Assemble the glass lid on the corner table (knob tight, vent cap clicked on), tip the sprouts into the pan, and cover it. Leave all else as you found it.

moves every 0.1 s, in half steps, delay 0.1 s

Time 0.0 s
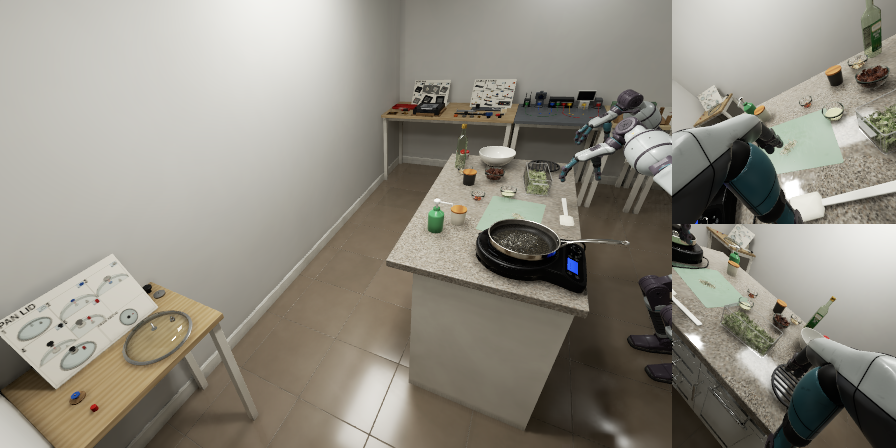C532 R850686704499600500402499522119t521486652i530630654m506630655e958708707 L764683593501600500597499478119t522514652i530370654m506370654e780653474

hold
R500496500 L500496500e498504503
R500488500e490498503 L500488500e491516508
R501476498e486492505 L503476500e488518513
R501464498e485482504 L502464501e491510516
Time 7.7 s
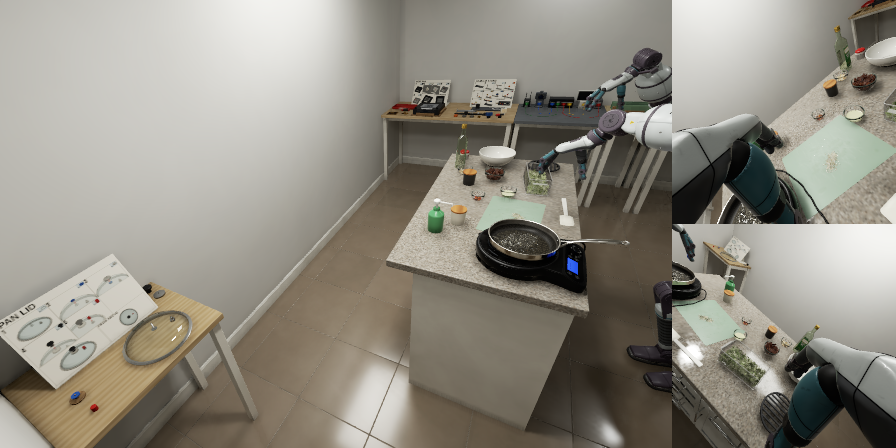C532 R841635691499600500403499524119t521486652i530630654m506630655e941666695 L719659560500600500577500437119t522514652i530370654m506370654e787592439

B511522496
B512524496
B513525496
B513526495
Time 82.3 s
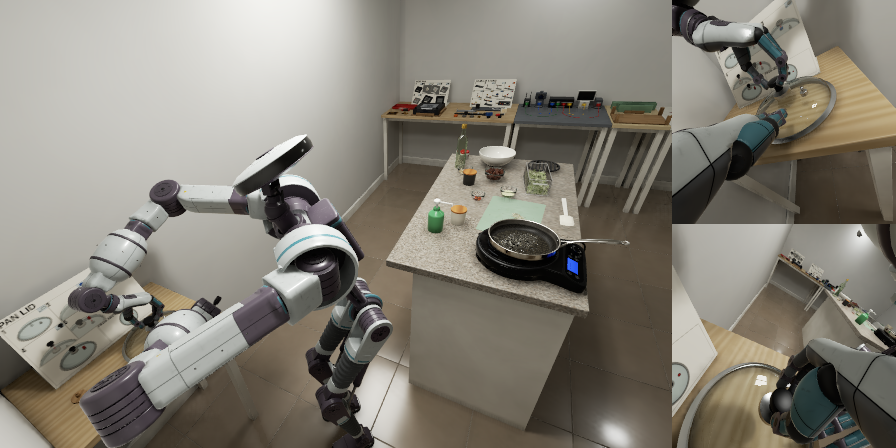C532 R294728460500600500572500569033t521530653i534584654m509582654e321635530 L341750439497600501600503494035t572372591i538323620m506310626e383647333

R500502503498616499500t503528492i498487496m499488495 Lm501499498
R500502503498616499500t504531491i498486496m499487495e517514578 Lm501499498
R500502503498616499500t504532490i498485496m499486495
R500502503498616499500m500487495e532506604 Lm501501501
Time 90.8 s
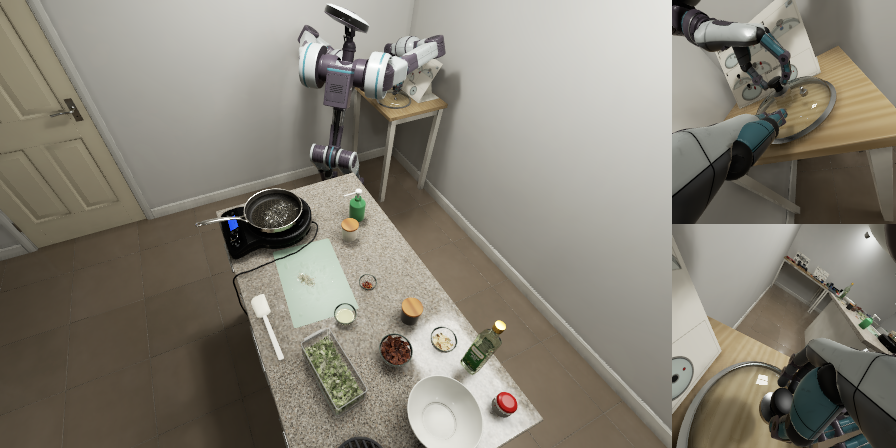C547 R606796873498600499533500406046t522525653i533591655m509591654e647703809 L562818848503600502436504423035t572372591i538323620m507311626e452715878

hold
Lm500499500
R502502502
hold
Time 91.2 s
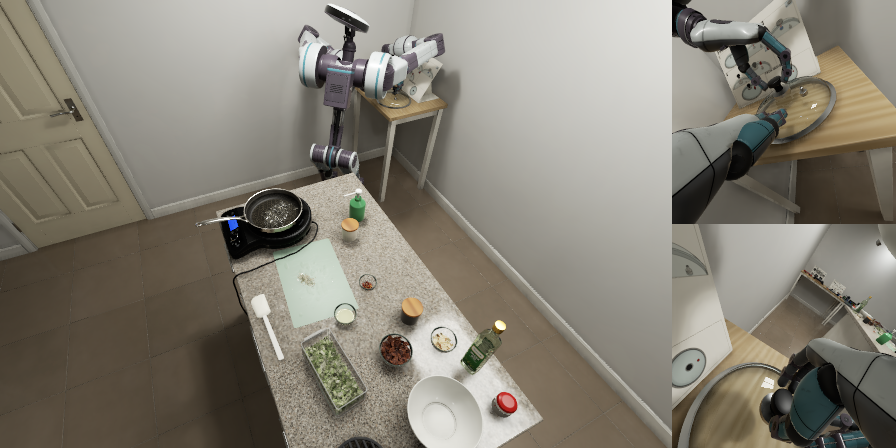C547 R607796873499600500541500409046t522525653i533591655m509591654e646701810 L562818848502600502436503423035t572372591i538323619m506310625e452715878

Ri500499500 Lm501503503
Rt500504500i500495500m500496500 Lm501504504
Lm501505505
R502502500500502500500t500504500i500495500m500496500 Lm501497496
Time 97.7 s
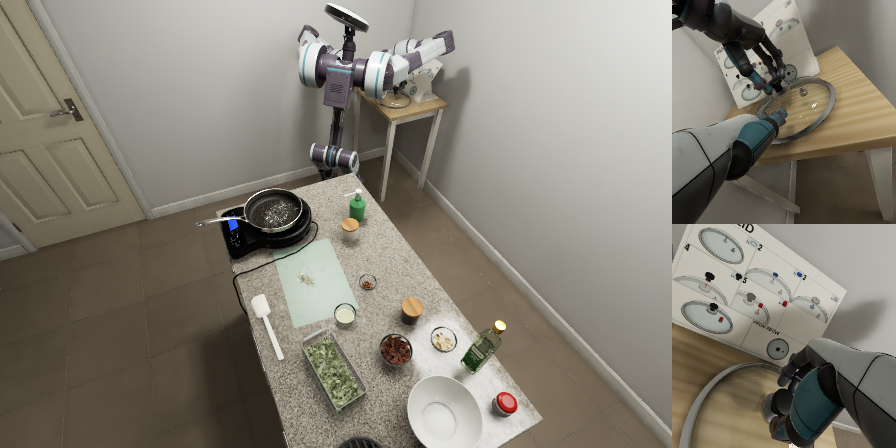C547 R607796874500600499596500529047t521524653i534591655m509592654e655693798 L562818848502600502435503424035t572372591i538323620m506311626e452715878

R500502500502386502500 Lm501500500
R504498500502388504500 Lm501500499
R502502496502392504500
R502500498502398504500e540498410 Lm501500500
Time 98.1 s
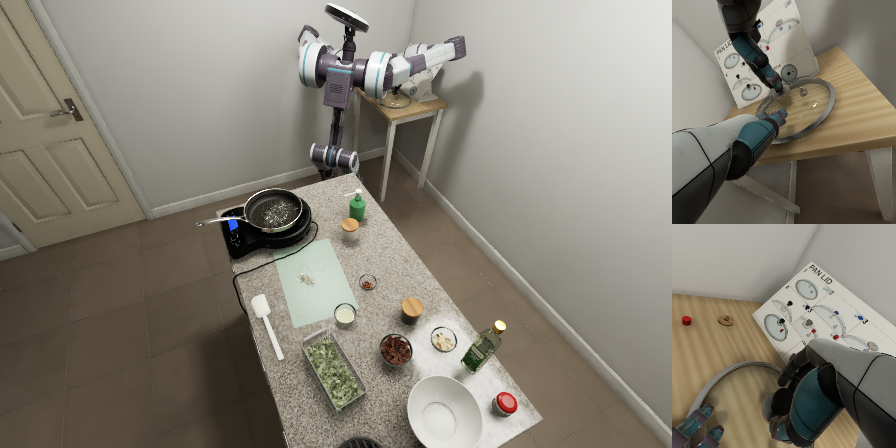C547 R607797874501600498547501588047t521524653i534591655m509591654e668693779 L562818848502600502436503424035t572372591i537323620m506311626e452715878

R500500500502406504500
R502500502502424504500e510472462
R502498504502440504500 Li502506506
R502500502500450504500
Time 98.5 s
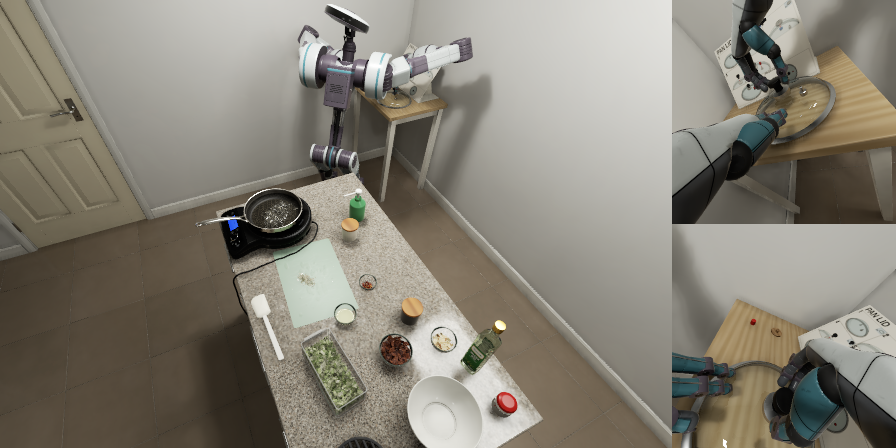C547 R607796873502600500488500599047t521524653i534591655m509591654e673691766 L562818848502600502435503424035t572372591i537323620m507310626e452715878

R500504500498452504500 Lm500501500
R502500502500454504500
R502498504500458502500e492484510
R504500504500462502500e510532494 Lm500502501
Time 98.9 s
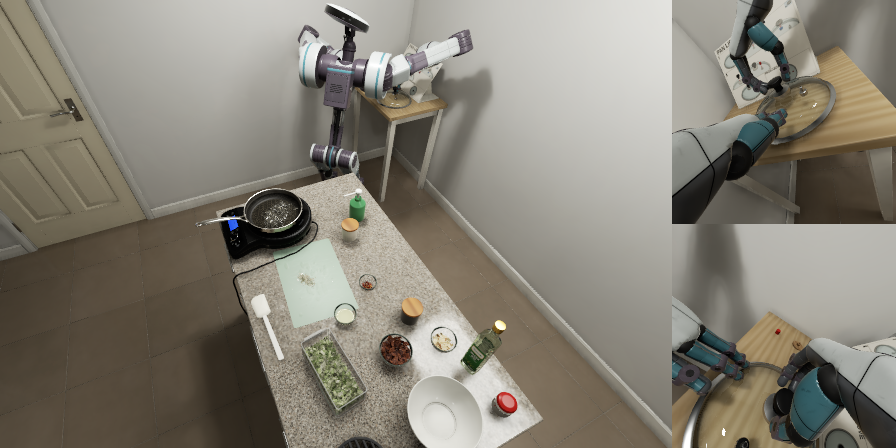C547 R607797873501600500456500590047t521524653i534591655m509591654e670682768 L562818848502600502436503424034t572372591i538323620m506311626e452715878

R502500502500464502500e522564482 Li501505505m500502502
R504502500500464502500e524578480 Le508492502
R502500500500462502500e520580482 Lm500500501
R502496504500454502500 Li501506507m501501502
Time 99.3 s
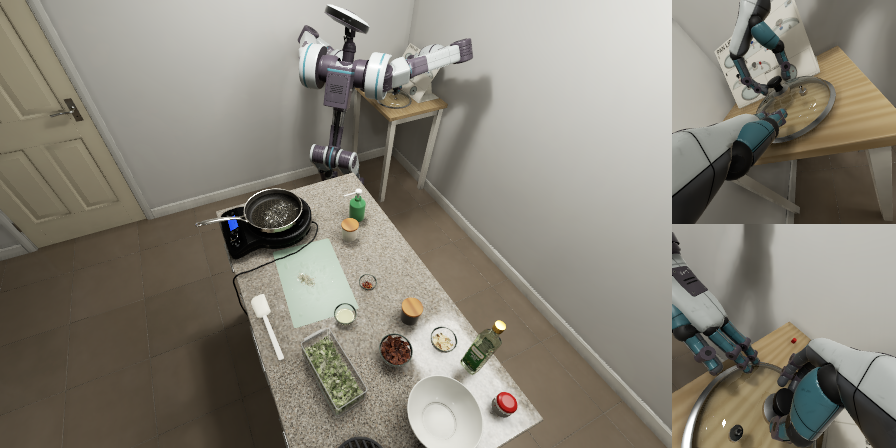C547 R607797873501600500435500576047t521524653i534591655m509591654e673692765 L562818848502600502436503424034t572372591i538323619m506312627e452716878

R500506498498444500500 Li501506506m500501501
R500502502500436500500 Li501505506m501500500
R502502502498426502500
R502504502498412502500e474538568 Lm501498499
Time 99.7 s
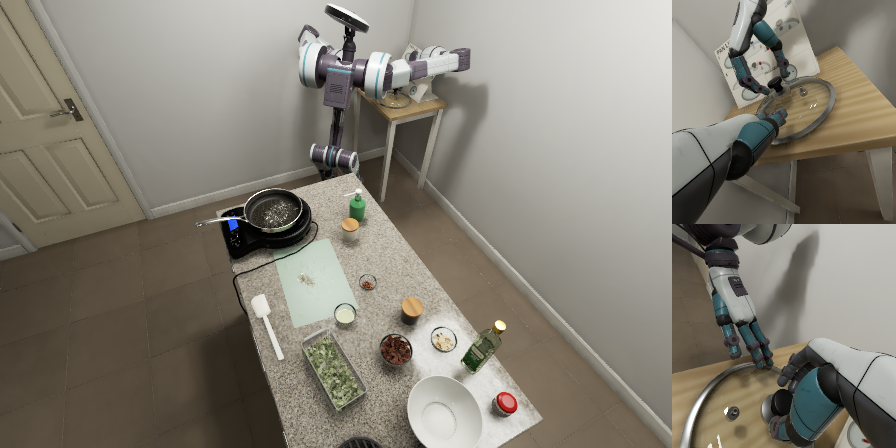C547 R607796873500600501410500544047t521524653i534591655m509591654e674704766 L562818848502600502436503424034t572372591i537323620m506312627e452715878

R502504502498400500500
R500502504498392500500e452516598 Li502505505
R500504502498388498500 Lm500499499
R500502504498386498500e438502604 Lm500498498
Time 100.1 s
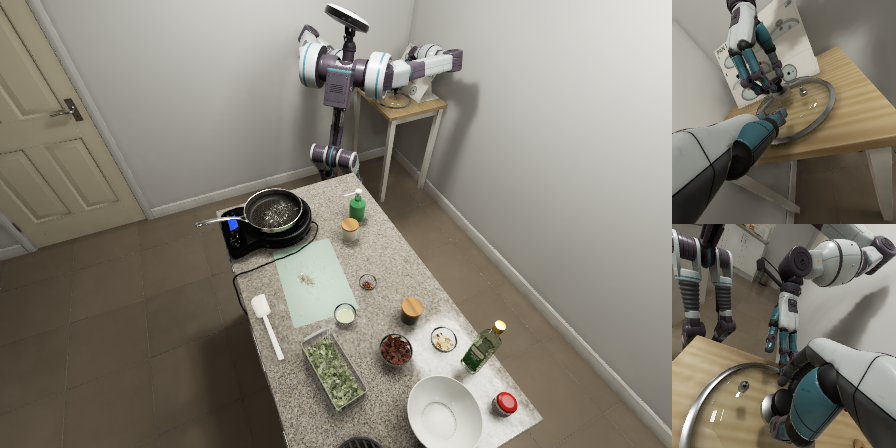C547 R607796873499600501403499476047t521524653i534591655m509591654e668711780 L562818848502600502436503424035t572372591i537323620m506310626e452715878

R500502502498386496500
R500502502498388496500e432476594 Lm501499498
R500502502498388496500e434468582
R502498504498388494500 Lm500501501
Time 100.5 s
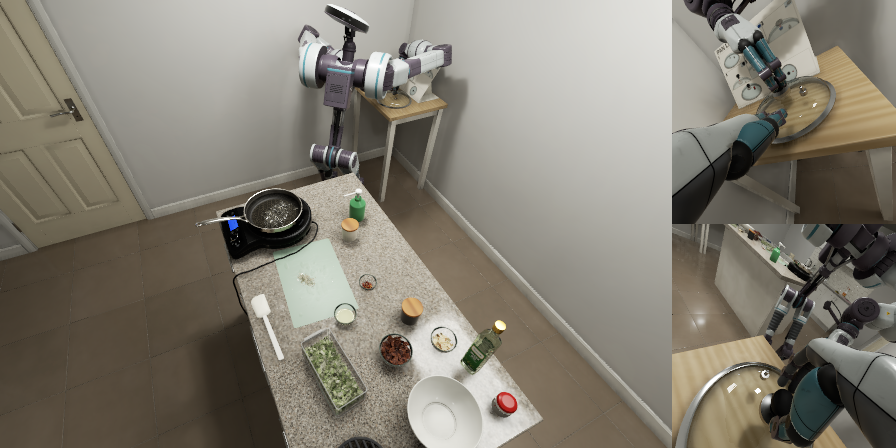C547 R607797873497600501448500414047t521524653i534591655m509591654e657711798 L562818848502600502436503424035t572372591i538323620m506309625e452715878

R502502502498386494500e454478550
R502502502500386494500e464472538 Li501504505m500501500
R502500502500400494500 Lm500499498
R502498502500440496500 Lm501498497
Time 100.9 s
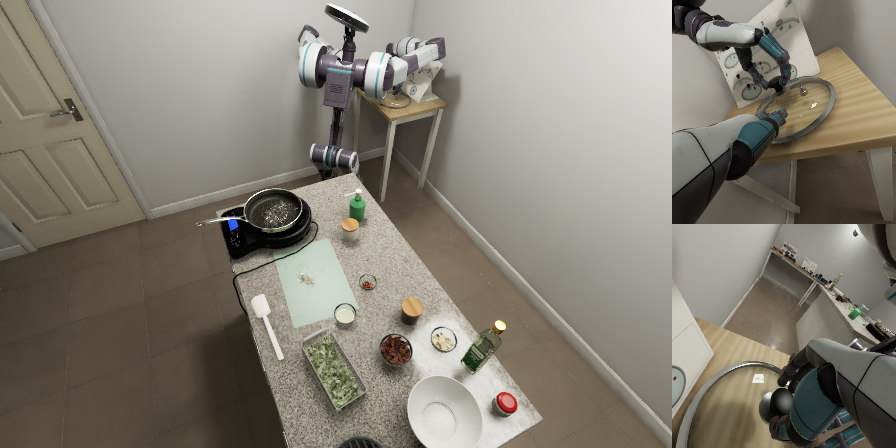C547 R607797873498600500524500403047t521524653i534591655m509591654e648706808 L562818848502600502436503424034t572372591i538323620m506312629e452715878

R504500502500478496500
Lm501497495
Li501504504m501497494
Lm502497493
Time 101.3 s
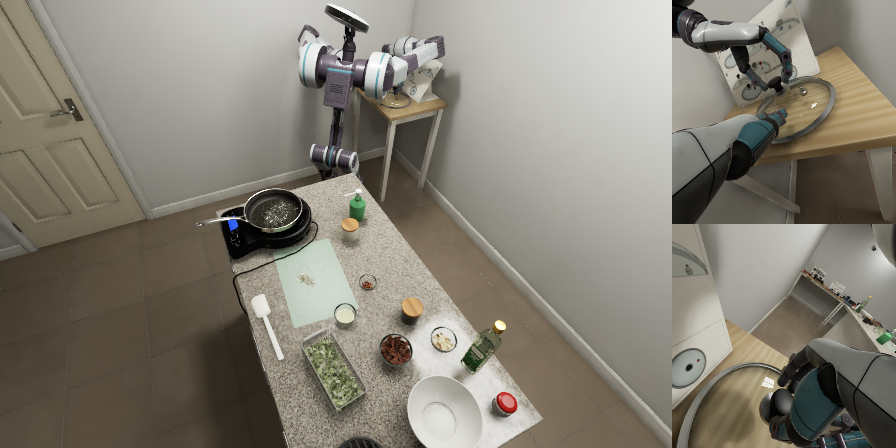C547 R607796873499600500540500409047t521524653i534591655m509591654e647704809 L562818848502600502436503423034t572372591i538323620m505313629e452715878

R500500502t500504500i500496500m500497500 Lm502497493
Ri500495500m500496500 Lm501498497
Rt500504500i500495500m500496500 Lm499503504
R502502500500502500500t500503500i500495500m500496500 Lm499503505
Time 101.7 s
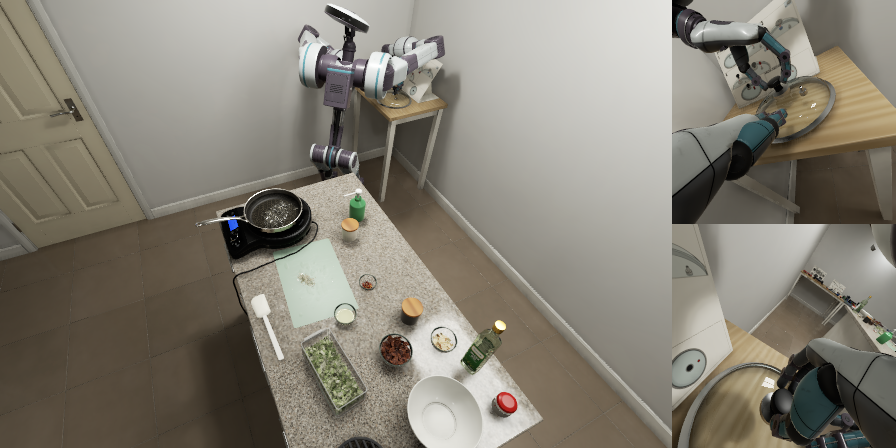C547 R607796874500600500540500409040t521528653i534587655m509588654e647704810 L562818848502600502436503424036t572372591i537323619m507309622e452715878

Rt500498500i500495500m500496500 Lm499502504
R502502500500502500500t500498500i500495500m500496500
R500502502500502500500i500501500m500496500
R500502502500504500500i500501500m500496500 Lm500499499
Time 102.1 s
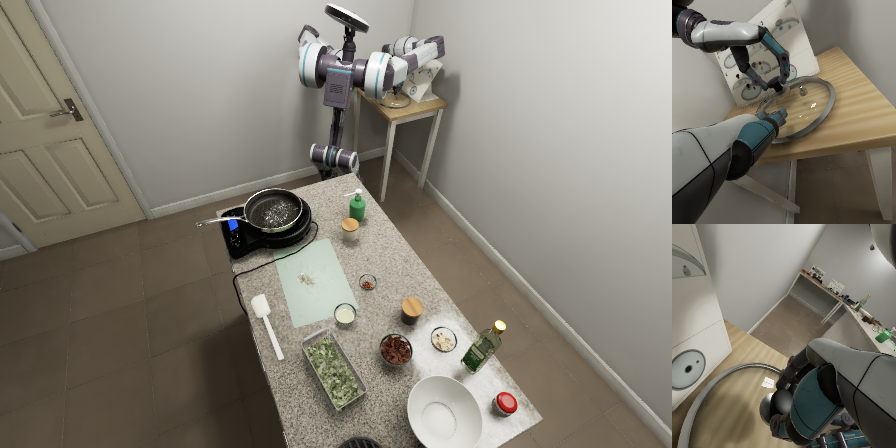C547 R607796873500600500539500408037t521526653i534583655m509584654e647704809 L562818848502600502436503424034t572372591i537323619m506311627e452715878

R500502502500534500500t501508499i499495499m500497499e502504498
R500502502500576500500t502520496i499488497m500492497 Lm501499499
R502502502500606500500t503531491i498483495m499487494e522520478
R502502502500616500500t503531491i498483495m499486494
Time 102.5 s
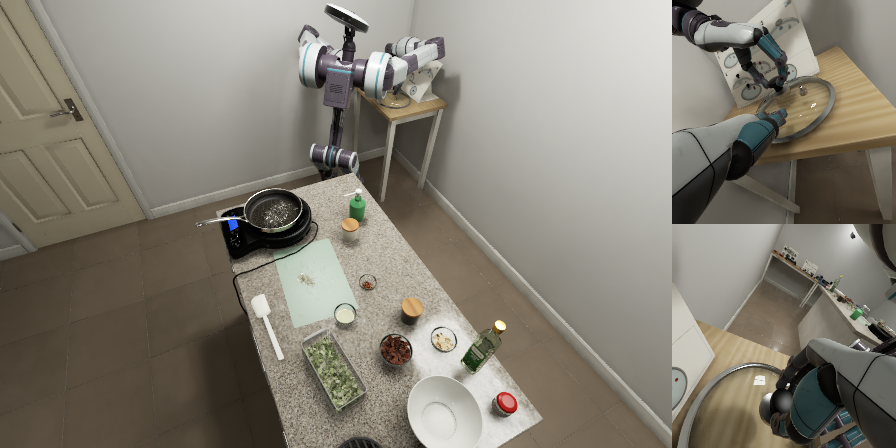C547 R607796873501600500507500400033t521529653i534582655m509582654e647706809 L562818848502600502435503424035t572372591i538323619m506310626e452715878

R502502500500616500500t503531491i497482495m499485494e546518448 Li501505505
R502502500502616502500e556514434
R502502500502616502500
R502502500502618502500e566506406 Li501505506
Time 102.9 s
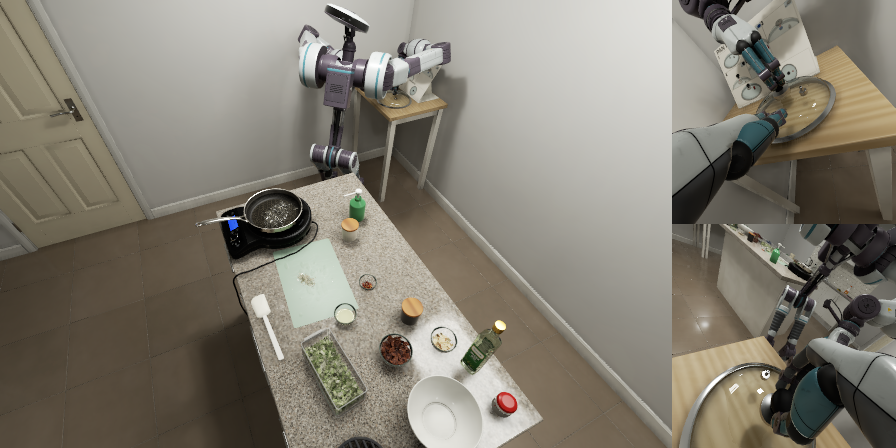C547 R607796874502600500433501426031t520530653i534581655m509582654e655709800 L562818848502600502436503424035t572372591i538323619m506310625e452715878

R502502500502618502500e564498400
R502502500502616502500e560488396
R502502500502612504500
R502502500504606504500e544476406
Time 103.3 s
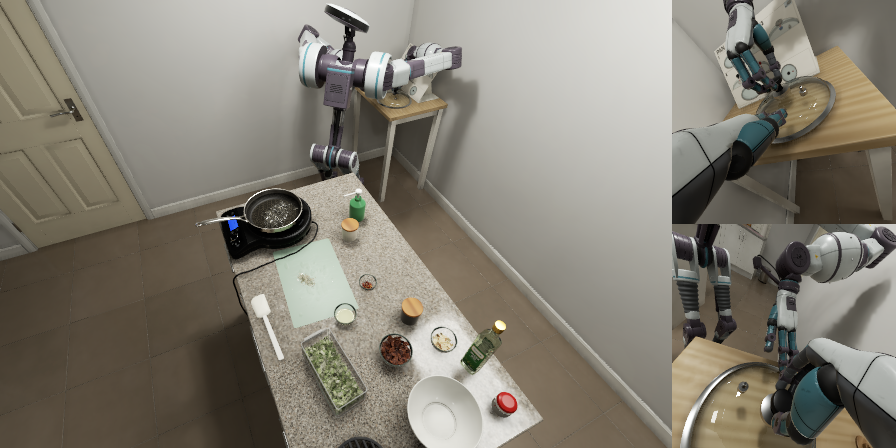C547 R607796874502600499400502497031t520530653i534581655m509582654e667708782 L562818848502600502436503424035t572372591i538323619m506310625e452715878

R502502498504596502500
R500502498504580502500t506532490m499486495
R500502498502566502500e510454462
R500504500502560500500
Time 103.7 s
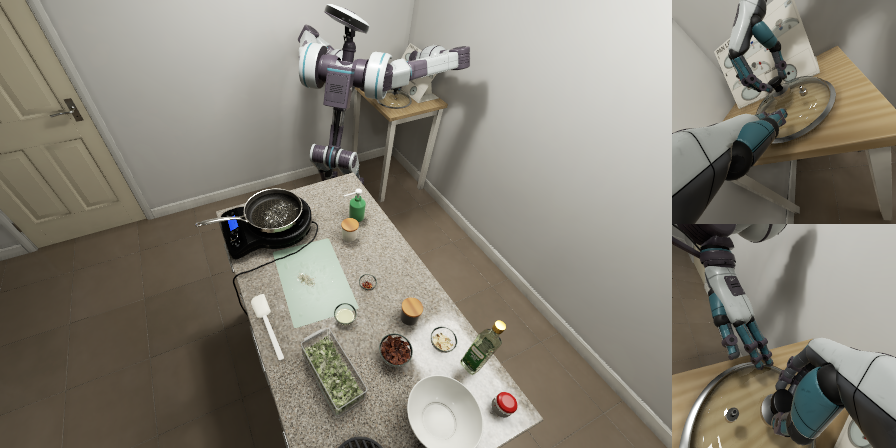C547 R607796874500600500417500556031t519530653i534581654m508582654e674702767 L562818848502600502435503424035t572372591i537323619m506310625e452715878

R500504500500556500500 Lm501500501
R500504498502548500500
R500504498502542500500 Lm501500500
R500504498500540500500e492468504 Lm500503503
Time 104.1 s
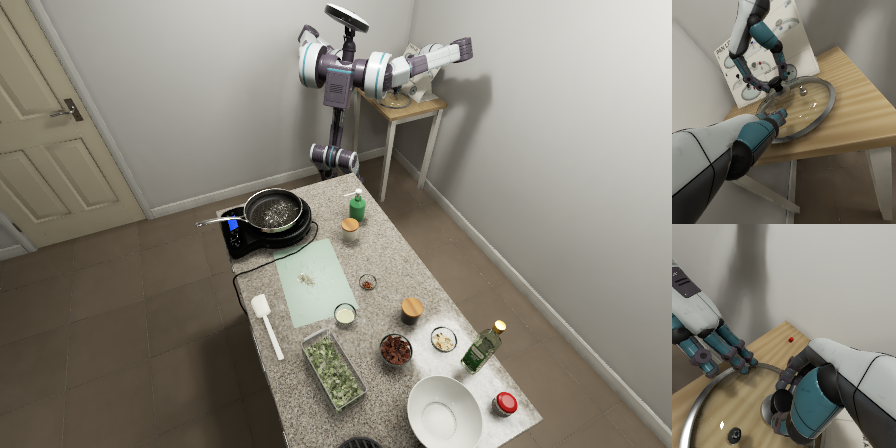C547 R607796874500600500443500582031t520530653i534581655m508582654e673691766 L562818848502600502435503424035t572372591i538323620m507310626e452715878

R498504498500540500500e506506492 Lm500501500
R498504498500542498500e516542480 Lm500499498e508496500
R498504498500550498500e522572474 Li501504505m501497495
R498504498500562500500e520590478 Lm501497495
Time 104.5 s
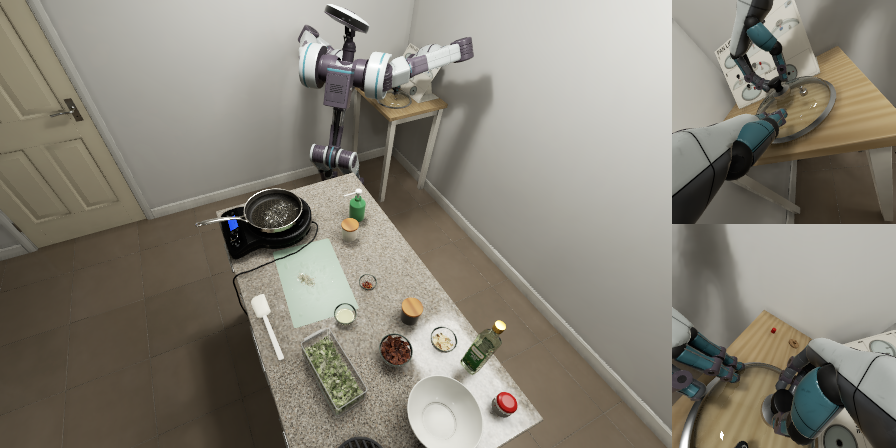C547 R607796874500600500468500595031t519530653i534581655m508582654e673690764 L562818848502600502436504424033t572372591i538323620m506313630e452715878

R500504498500572500500 Lm501496494
R500502500500580498500 Lm502496493
R498502500500590498500 Li501505505m502496493
R498502500500600498500 Lm502496492
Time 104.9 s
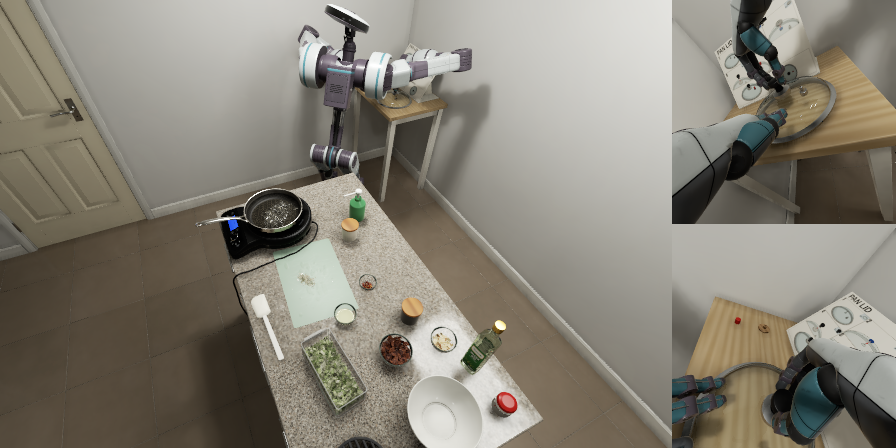C547 R607796874499600500519501598031t520530653i534581655m508582654e675703763 L562818848502600502436503424034t572372591i538323620m506313629e452715878

R498502500500608498500t507531491e460516596 Li501504504
R498502500498614496500 Lm501500496
R498502502498616496500e438504618 Li501504504m499499499
R498502502498616496500e434506612 Lm499500502
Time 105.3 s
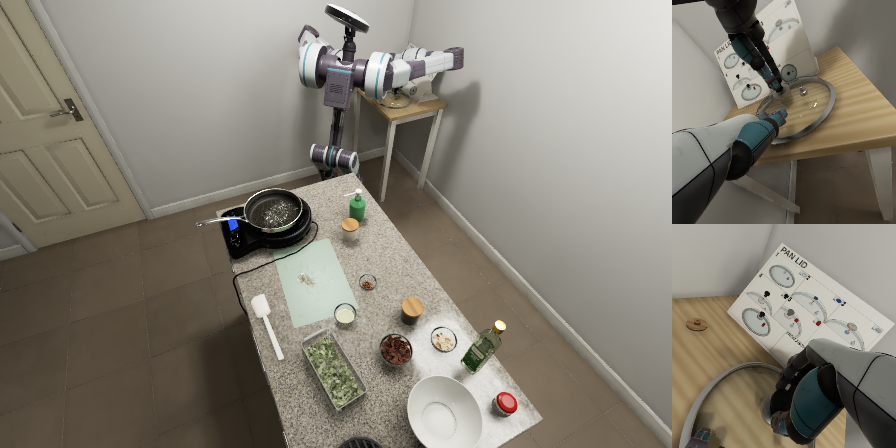C547 R608797873499600501581501559031t521530653i534581655m508581654e669708779 L562818848502600502436503424035t572372591i537323620m507310622e452715878

R498502502498616496500e436516598 Li501504504
R498504502496616498500e438514588 Lm500502503
R498504502496614498500e434472584
R498502504496598498500e438444570 Lm500501502
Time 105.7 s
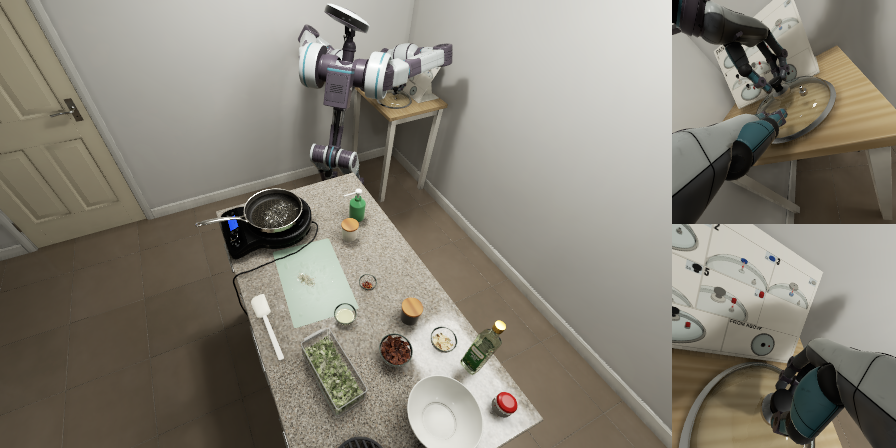C547 R607797873499600501598501482031t522530653i534581655m508581654e657710797 L562818848502600502435503424035t572372591i537323619m506310625e452715878

R498502504496558498500 Lm500501502
R498502504498522500500
Li501504505
Rt503531490i497481494
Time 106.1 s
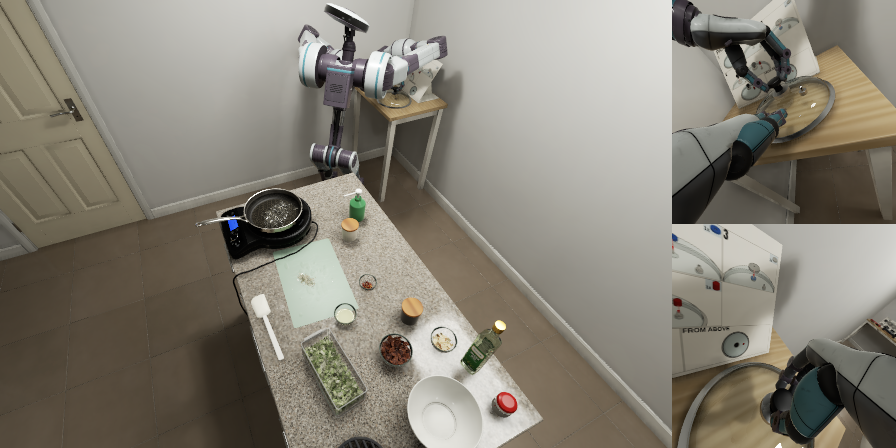C547 R607797874500600501586500449031t522530653i534582655m508581654e650703806 L562818848502600502435503424035t572372591i537323619m506310626e452715878

Rt502527493i498484495m500489496
Rt501511498i499493499m500495499 L500512500
Rt500499500i500501500m500501500 L500518500
R500504500500498500500 L500522498i502505505
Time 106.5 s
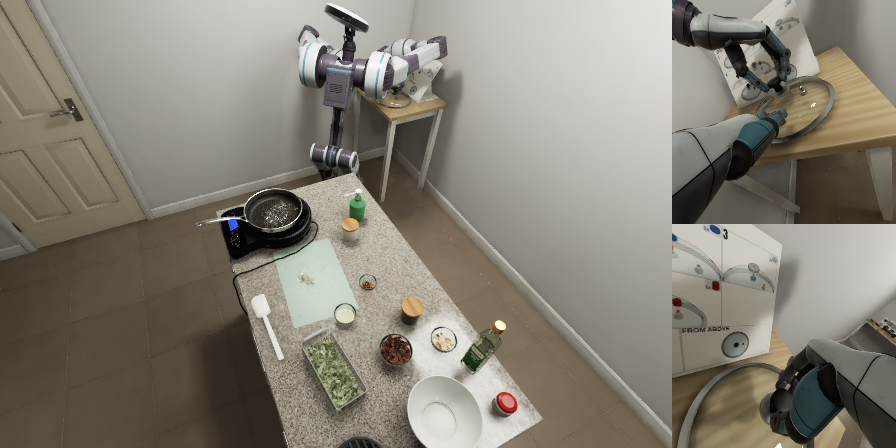C547 R607796874500600500586500449032t523529653i534583655m508582655e650703806 L562818848503600502436503424035t572372591i537322619m506310626e452715878

L500526500
R500504502498496500500t500499500i499500500m500501500 L500530500i502506507
R502502502498496500500t500498500i500502500m500502500 L500532500
R502502502500486500500t499495500i500507500m500506500e502488498 Li502507509m501502502
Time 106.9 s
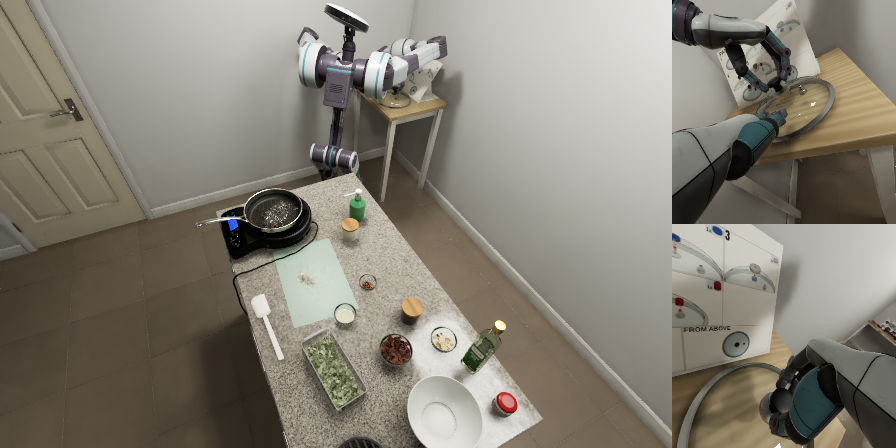C547 R607796873500600500587500451036t523528653i534585655m508584655e649703806 L562820848505600505436507424037t572372591i537320616m506309624e451718878

R504502502500470502500t499495500i499509499m500507500 Li502509510e520486504
R504502504500440502500t499498500i499506499m501505500 Li502509510m502503503
R504500504500412502500i500501500e530468460 L502520502m502504504
R502502500500394500500t499501500 Li502511512m502504504
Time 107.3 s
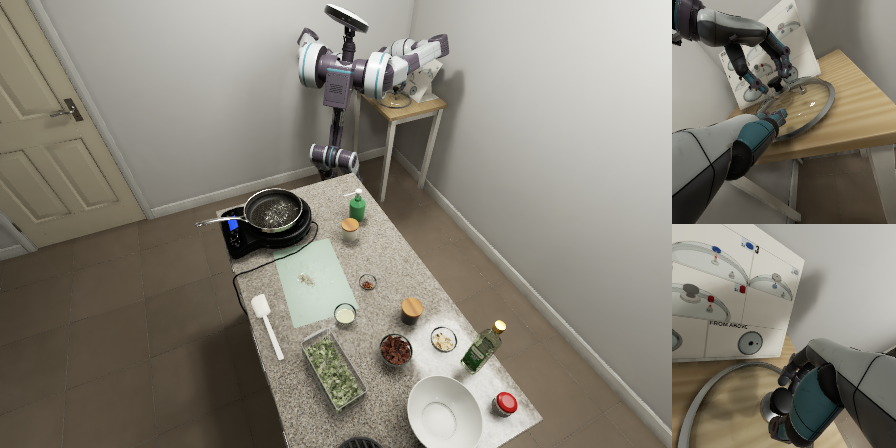C547 R607797874500600500598500478048t522524653i533593654m509591655e651701804 L562821848506600506436508424037t572372591i538320616m505309624e451719878

R502500502502388500500e550464428 Li502512513
R502502500502388502500i500499500 Li502512513m502504505
R502500502502388502500e560480404 Li502513514m503504505
R502502500502388504500e560486394 Li501513514m503505505
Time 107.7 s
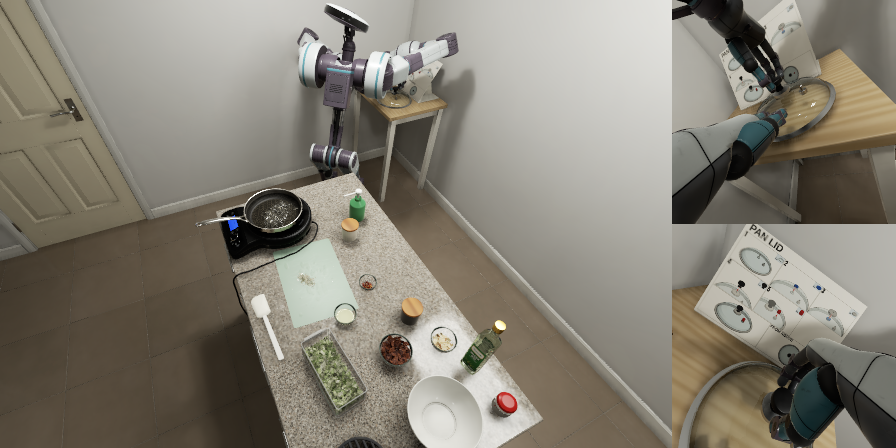C547 R607796873501600499585500552047t521524653i534592655m509591655e660694792 L562821848507600506436509423036t572372591i538320616m506310625e451719878

R502502502502390504500 Lm503504505
R504498502502394504500e544492404 Li501514515
R504506500500398504500 Li501513514m502504505
R504502502502410504500e522480440 Li501514514m503504504
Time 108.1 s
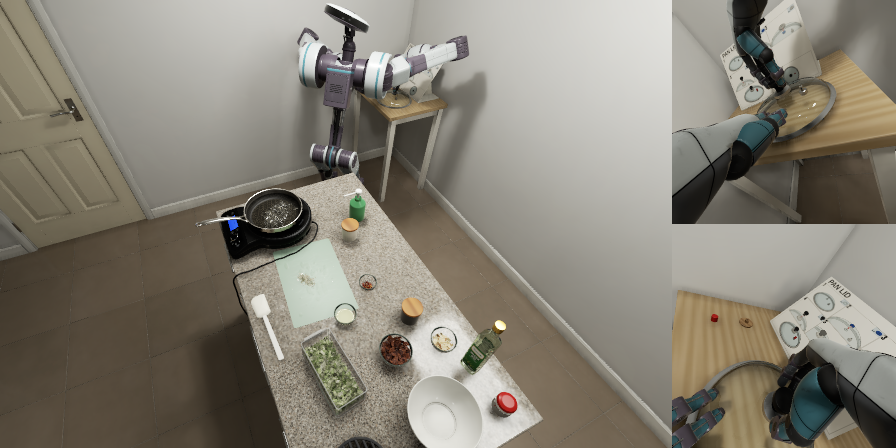C547 R607797873502600499526501596046t521524653i534591655m509591655e670692774 L562821848507600506437509423036t572372591i538321617m506310626e451719878

R504498504502428506500
R502500504500440504500
R502504504500446504500e480444514 Li501514514
R502502504500450504500e470434528 Lm503503503
